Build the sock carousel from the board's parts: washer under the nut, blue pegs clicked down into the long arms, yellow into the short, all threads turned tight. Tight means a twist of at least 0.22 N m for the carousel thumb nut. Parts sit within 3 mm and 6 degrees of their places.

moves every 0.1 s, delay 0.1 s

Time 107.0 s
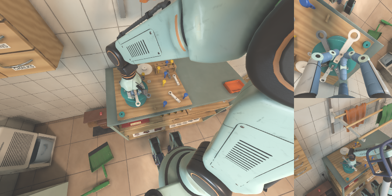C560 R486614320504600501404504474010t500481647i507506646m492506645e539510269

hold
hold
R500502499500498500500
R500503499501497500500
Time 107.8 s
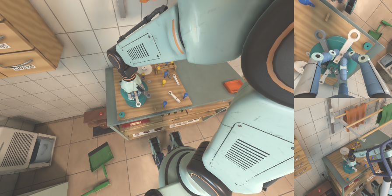C560 R486616320504600502404504471010t500481647i507506646m492506645e539510270

R500505500
R500505500
hold
hold
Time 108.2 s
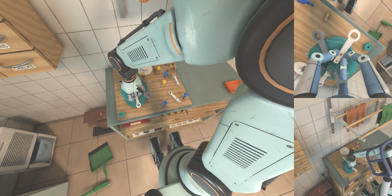C560 R486617320504600502404504471010t500481647i507506646m492506645e538510270

hold
R500502500t500504499i498497499m502498499
R500503500t500501500i499500500m501500500
Rt500498500i502501500m498501500
R500500500t500496500i504502500m496502500
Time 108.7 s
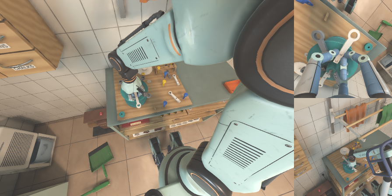C560 R486618320504600502404504471012t500479648i507507646m492507645e538511270

R500499500t500491499i513506500m489505500
R500498500t500491499i514506500m488505501
R500492500t500497499i510504500
R500487500t500503499m495502501
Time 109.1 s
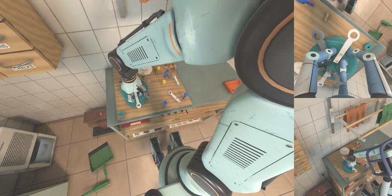C560 R486616320504600502404504471034t500471647i520513646m481512646e539510270

R501483501t500504500i502500501
R505482503
R520485513
R536491524
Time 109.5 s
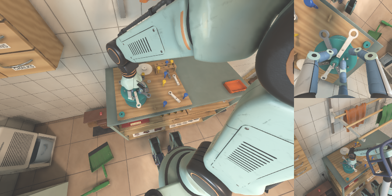C560 R489609323504600502404504471034t500475647i522513647m479513646e542509267

R546498531500501501500
R550505533
R550508533500501500500
R550510533500502500500
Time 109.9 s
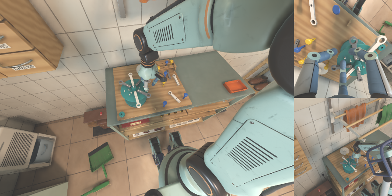C560 R510610337502600501404502472034t500475647i522513647m479513646e545509268

R551514533
R549518532501501500500
R548522531501501500500
R547525531501501500500
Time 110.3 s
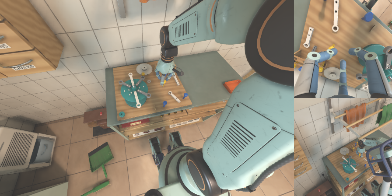C560 R532618351501600501403501474034t500475647i522513647m479513646e546512277

R546526530501501500500
R545527529501501500500
R543529528500501500500
R537530524500501500500
